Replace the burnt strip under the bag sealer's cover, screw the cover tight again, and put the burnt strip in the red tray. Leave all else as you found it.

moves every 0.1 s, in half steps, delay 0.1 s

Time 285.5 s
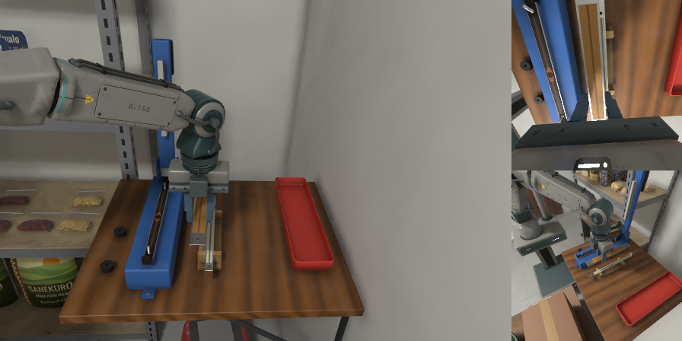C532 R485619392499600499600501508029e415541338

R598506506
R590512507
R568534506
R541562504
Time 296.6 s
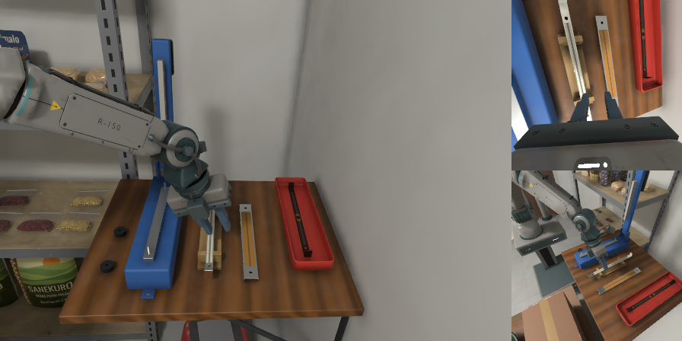C532 R485624390533593518594466503029e406528328

hold
R500500500
hold
hold
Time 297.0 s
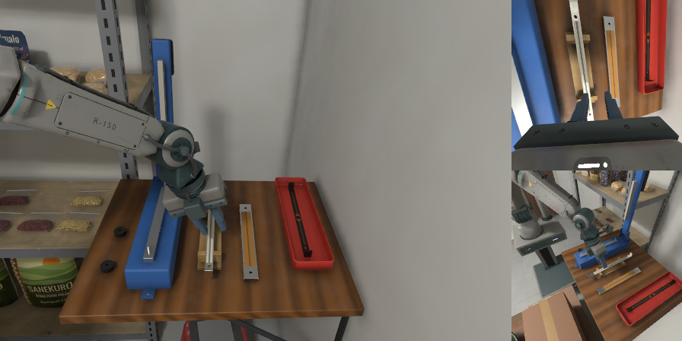C532 R484624390532593518594466505029e406528328

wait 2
R497508502496500511500
R495518504488500521500
R496522505485500526500
R494522505485498526500
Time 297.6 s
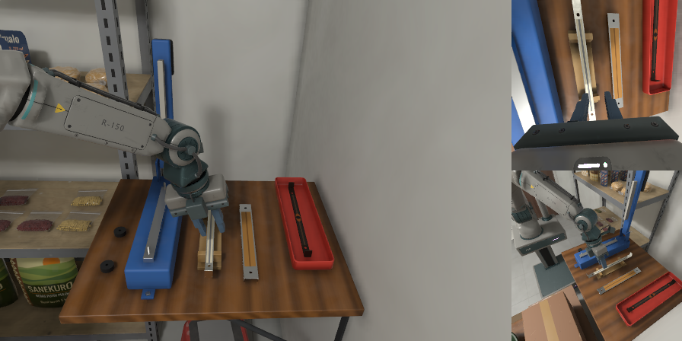C532 R484627390523597513597476506029e411534330

R492522503485500526500
R494522502485500526500
R495522504489500518500
R497522502493500510500
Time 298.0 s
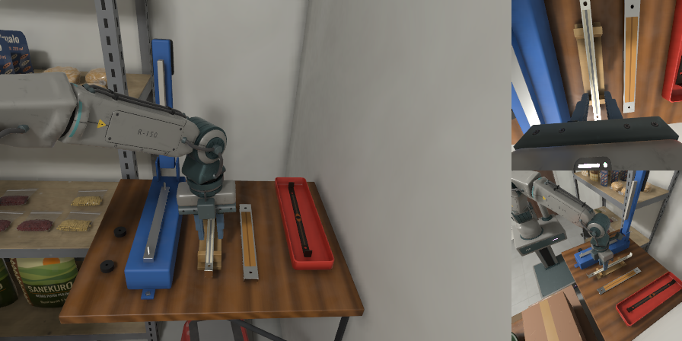C532 R482632391503600502600497508029e418543336

R497520500
R500518500
R502510499
R500504500
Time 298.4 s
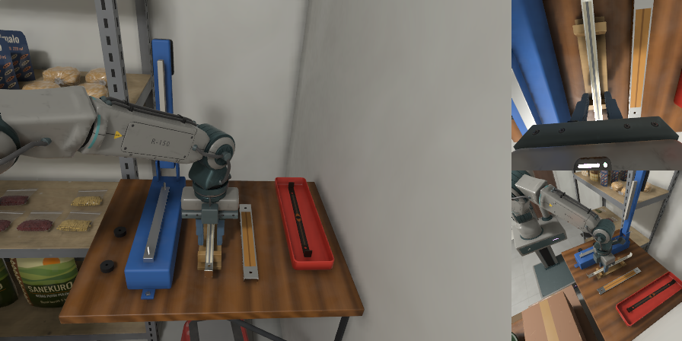C532 R482636391500600500600500508029e420546337

hold
R499500498500500500480
hold
R500498500
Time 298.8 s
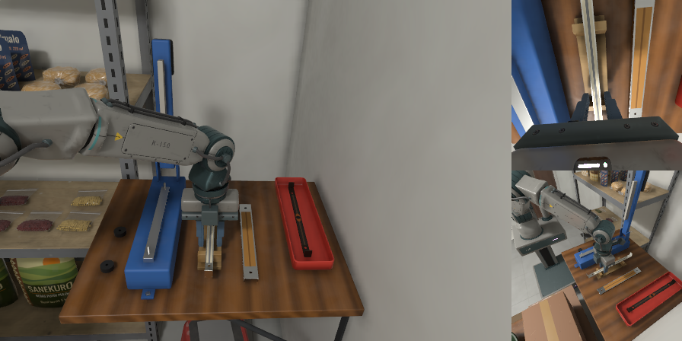C532 R482636391500600500600500508015e420546337

hold
hold
hold
R500484500
R500466500
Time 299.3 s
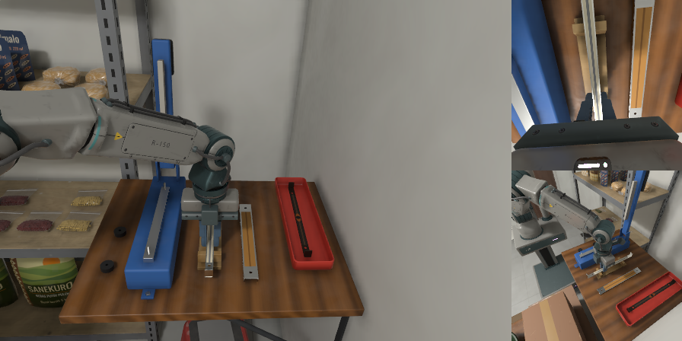C532 R482635391500600500600500508015e419545337

R497444500
R492430499
R466434495
R440450493
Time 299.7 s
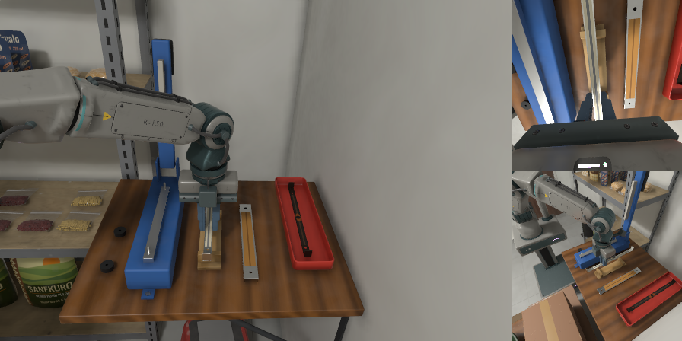C532 R479621391500600500600500508015e414538335

R417472493
R406490491
R411500492
R427502493
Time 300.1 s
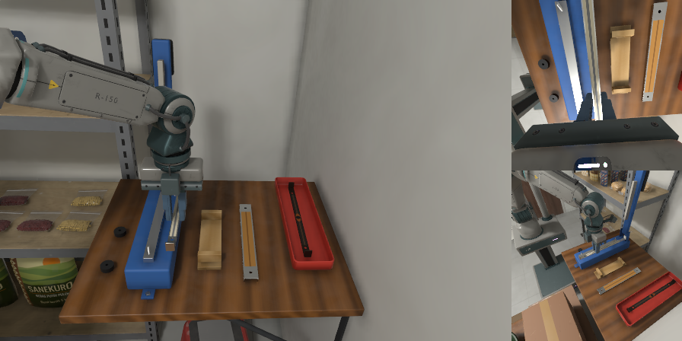C532 R460618390501600500600499508015e402526331

R454510495
R476514498
R493512500
hold
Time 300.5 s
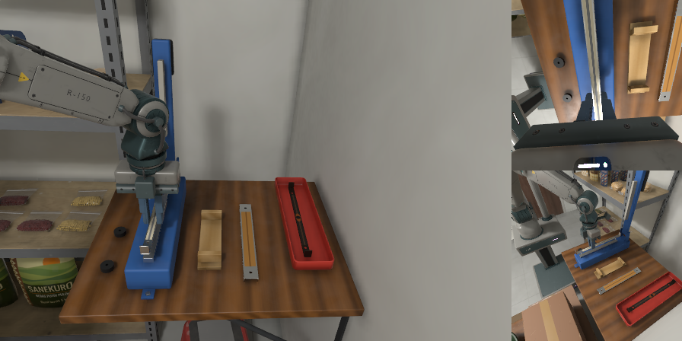C532 R453620389500600500600500508015e399524330

R500500500
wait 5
R500504500
R500508500
R500510500
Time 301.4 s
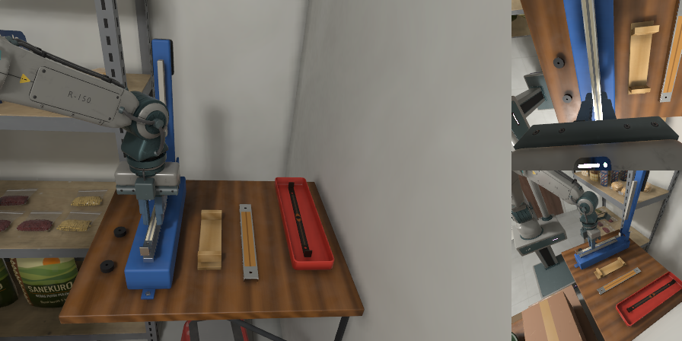C532 R453621389500600500600500508015e399524330

R500510500
R500510500
R500510500
R499510498
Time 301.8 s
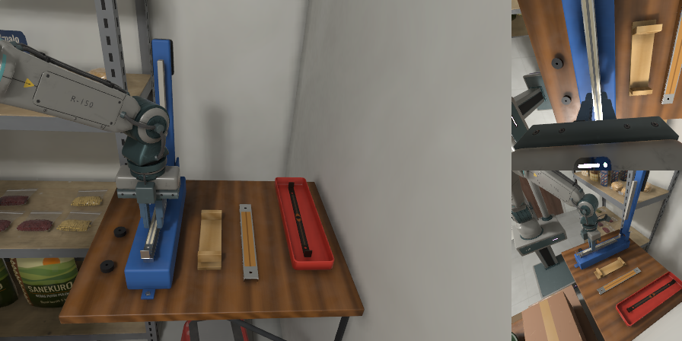C532 R453623389500600500600500508015e400525331

R499510498
R500510500
R500508500
R500506500
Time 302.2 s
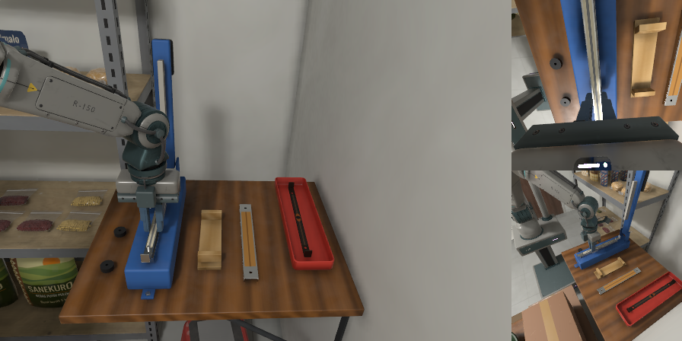C532 R453626389500600500600500508015e401525331

R500504500
R500504500
R502504499
R502504499
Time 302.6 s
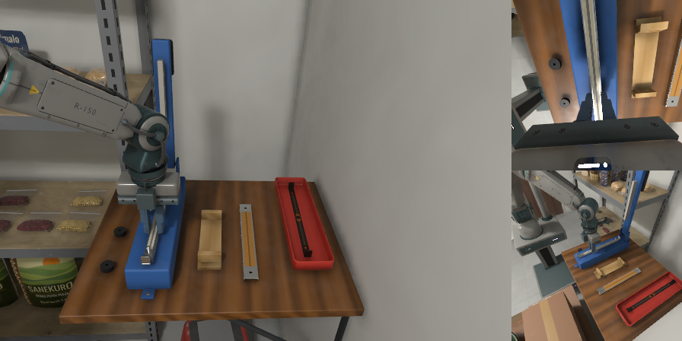C532 R453627389500600500600500508015e401525331

hold
R500502500
hold
hold
R500502500500498500515
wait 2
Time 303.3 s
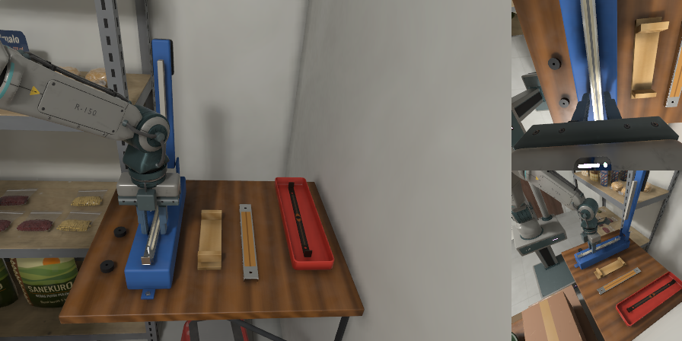C532 R453627389500600500600500509030e401526331

hold
R500492500
R503476500
R523470500502500496500
R557478502506500491500
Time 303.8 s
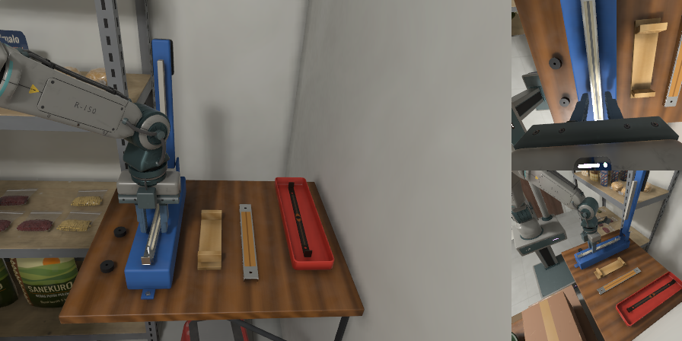C532 R455623389501600501600499509030e401525331

R585488503508502487500
R604496504508502484500
R609498505510500480500
R610500507510500480500
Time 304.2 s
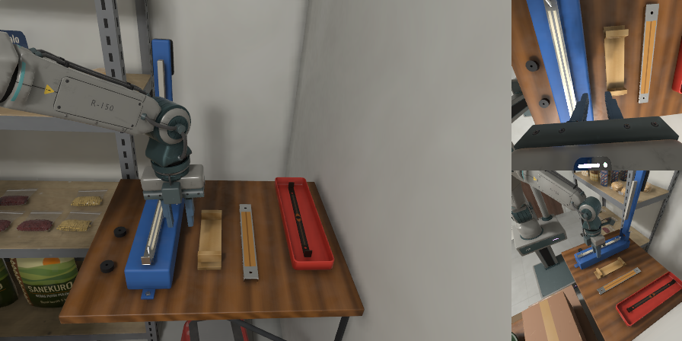C532 R476621390513599507599486508030e407531331

R609500505510500480500
R610500507510500480500
R598514506510500480509
R576536505512500479500
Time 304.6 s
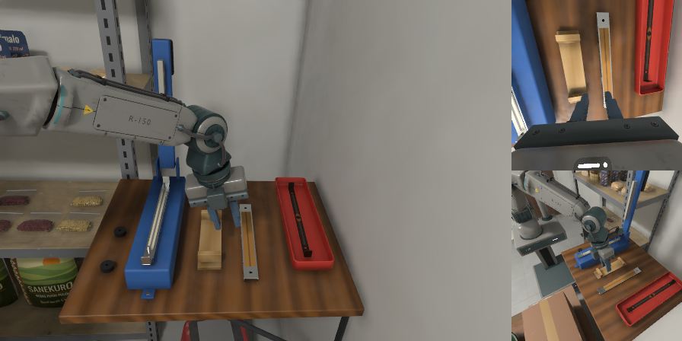C532 R499622391527595513596472506032e416540332

R548546504510500483512
R521540502506500488500
R507526502504500492500
hold
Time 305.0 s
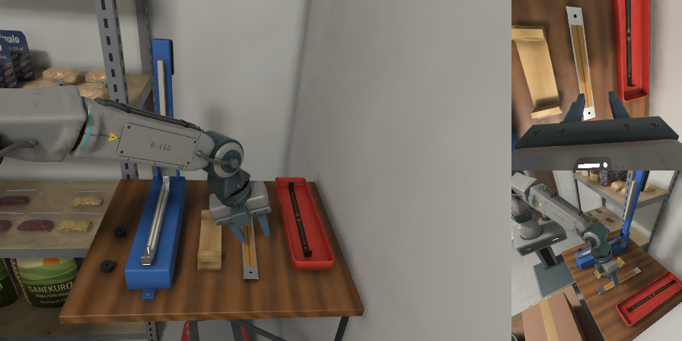C532 R506630391535592518593463505044e419543333

hold
R498500501
hold
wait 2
R498508501494500512500
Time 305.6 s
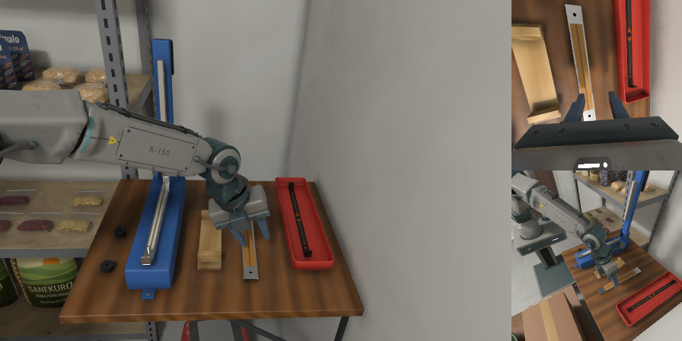C532 R506631392536591518593462504044e419543333

R495516504490500523500
R494524505486500528500
R492522503485500529500
R491522504485500529500
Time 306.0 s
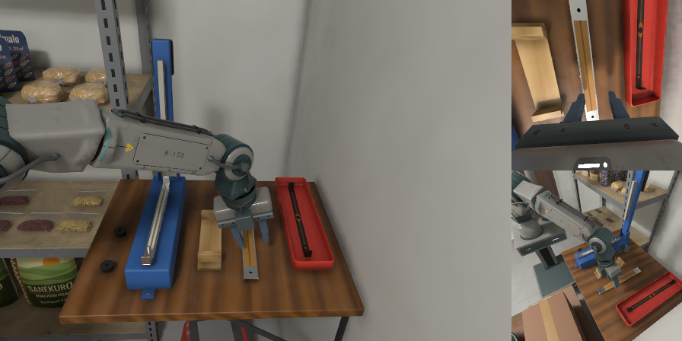C532 R505635392518598509598482507044e425554338

R492522506485500529500
R495522504490500523500
R496522501494500515500
R497520500
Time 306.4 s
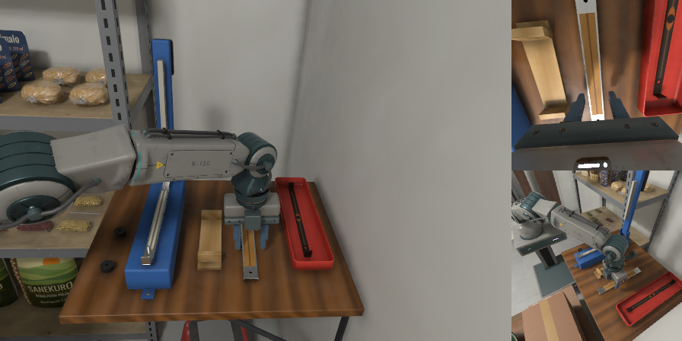C532 R503640393500600501600500508044e430569345

R500518500
R500512500
hold
hold
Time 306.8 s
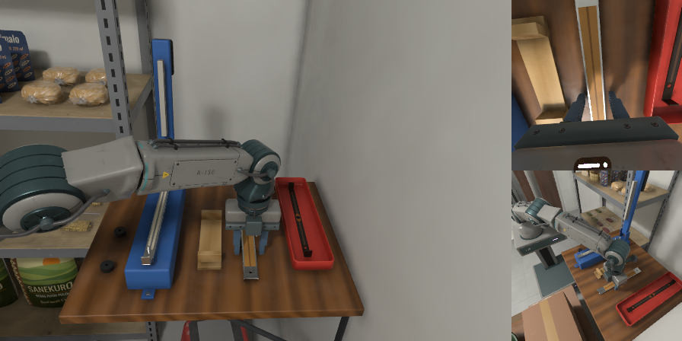C532 R503643393500600500600500508044e430571346

R500500500500500500476
hold
hold
hold
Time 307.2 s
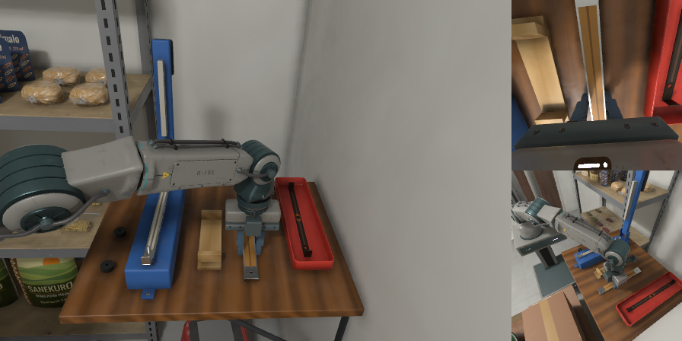C532 R503643393500600500600500508029e430571346

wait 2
R500484500
R500464500
R499440498
R499426498
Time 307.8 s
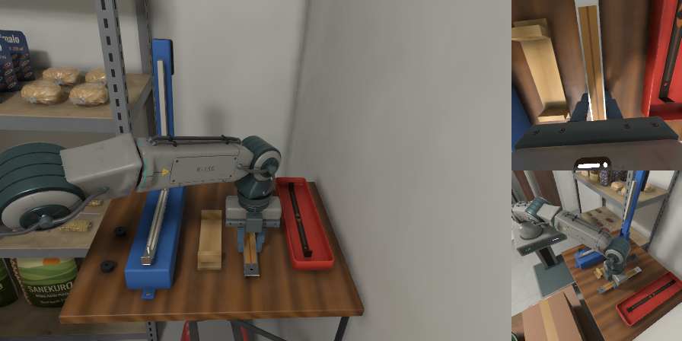C532 R503638393500600500600500508029e429568346

R494418499
R484420499
R458440497
R431462495
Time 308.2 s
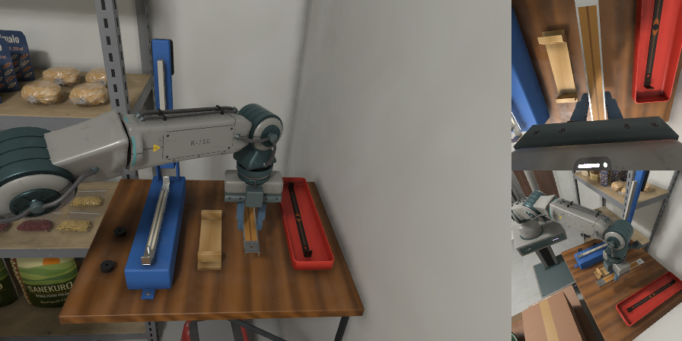C532 R501621393500600500600500508029e425559344

R411480492e454398449
R402494489
R396500488
R394500490
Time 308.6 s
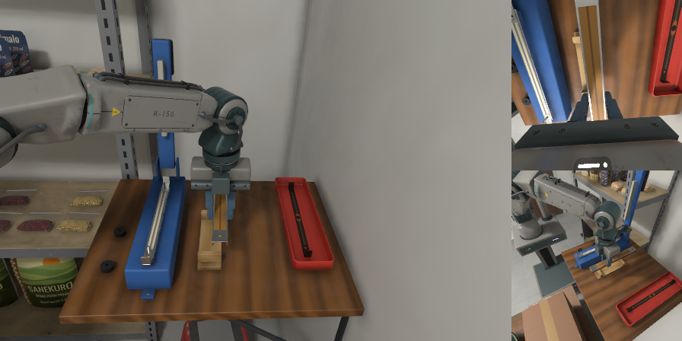C532 R478617391500600501600500508029e413537334

R397500490
R403502491498500501500
R420504493
R441508495
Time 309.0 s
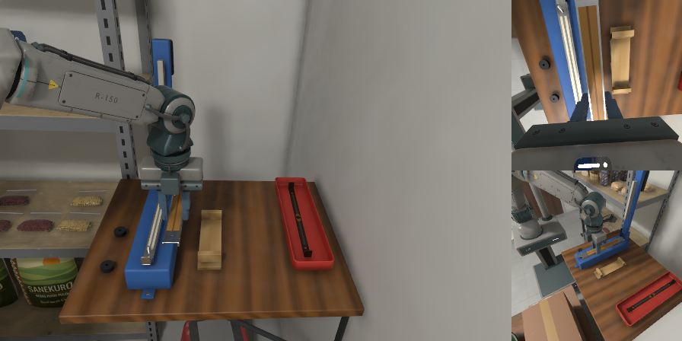C532 R459618390501600500600499508029e401525331

R465516497
R484520499
R497516500
hold
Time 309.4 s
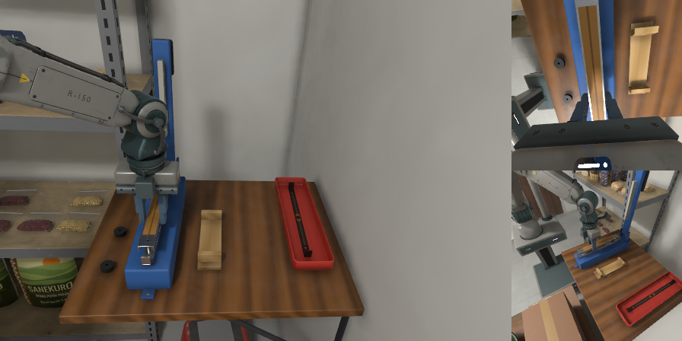C532 R453621390500600500600500508029e399524330

hold
hold
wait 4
R500502500
R500506500
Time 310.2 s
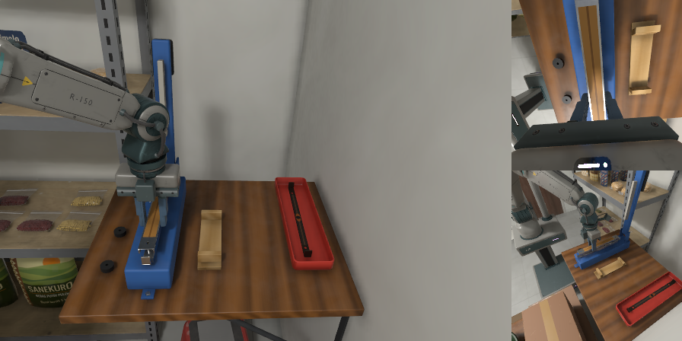C532 R453622389500600500600500508029e400524330

R500510500
R500510500
R500510500
R500510500
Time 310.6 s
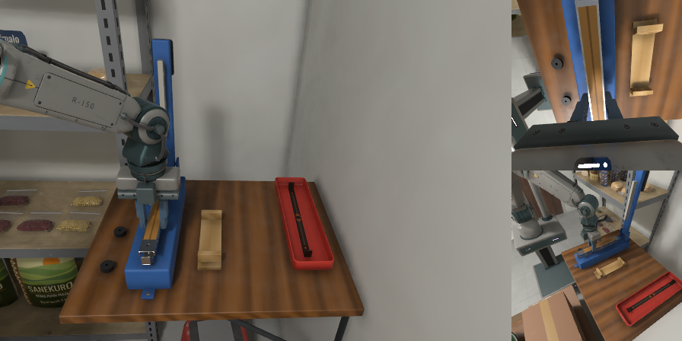C532 R453624390500600500600500508029e401525331

R500510500
R500510500
R500510500
R500508500
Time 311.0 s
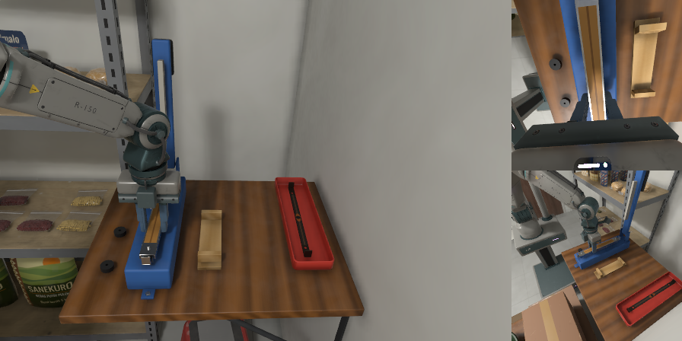C532 R453626390500600500600500508029e401526331

R500506500
R500504500
R500504500
R500504500
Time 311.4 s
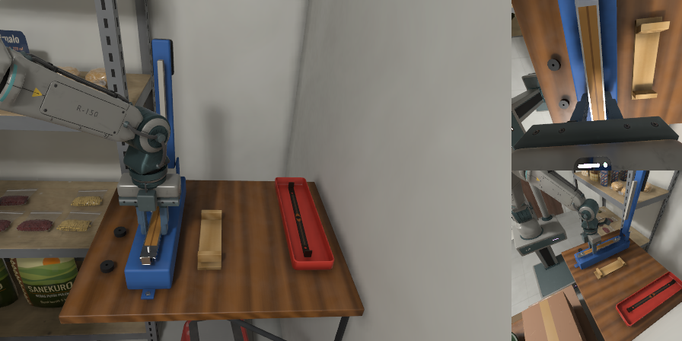C532 R453628390500600501600500508029e402526331

R499504498
R499506498
R500500500
hold
hold
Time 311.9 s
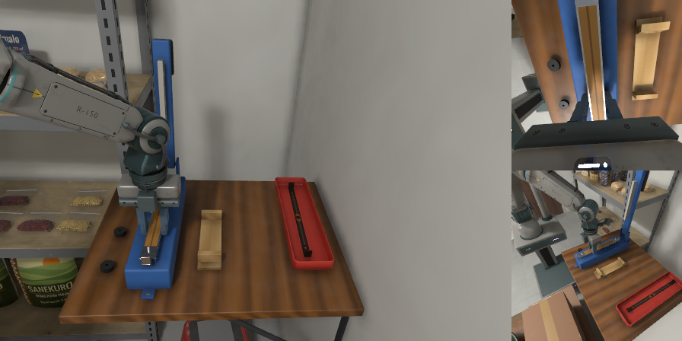C532 R453628390500600501600500508029e402526331

R499500498
hold
hold
R499500498500500500515
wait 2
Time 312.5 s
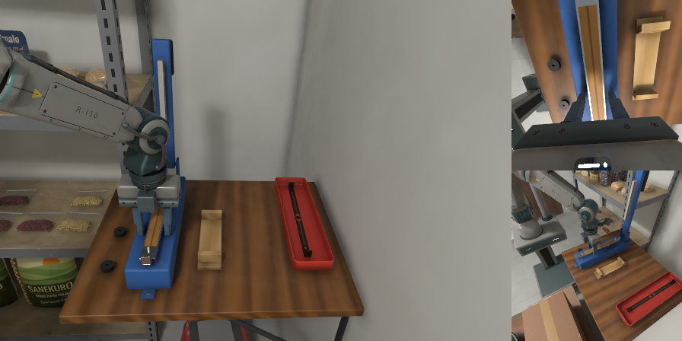C532 R453628390500600501600500508044e402526331

hold
R500492500
R500478500
R487470492500500497500
R464472479506500491500
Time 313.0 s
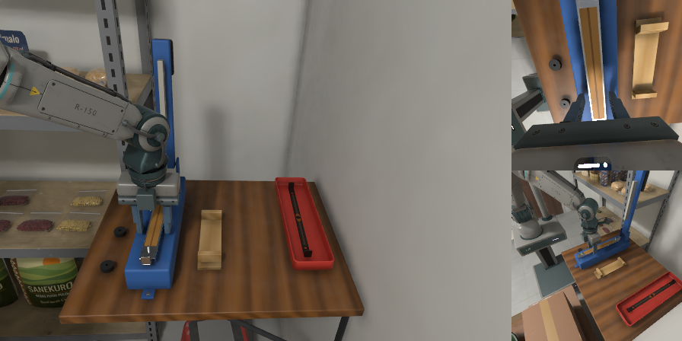C532 R452624389501600501600499508044e399524330

R440478467510500487500
R423486458514500482500
R426504458516500481497
R441528469516500481500
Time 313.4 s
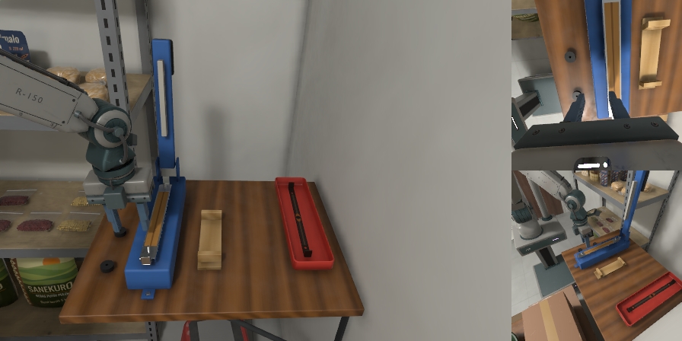C532 R437621381514598511599486507041e380512323

R464542482512500483500
R484540492509500488500
R496526498505500494500
R500512500
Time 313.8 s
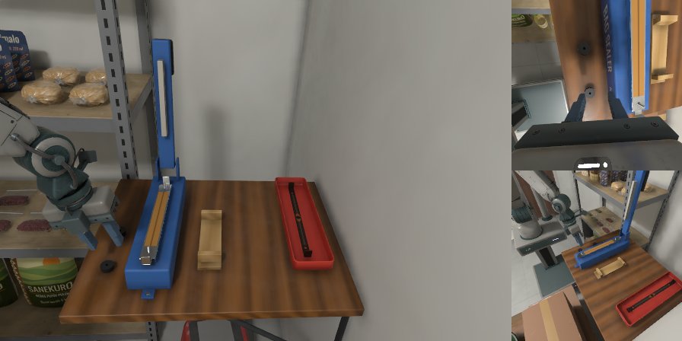C532 R432629379523596518597476506041e376511323

hold
hold
hold
hold
R500500500
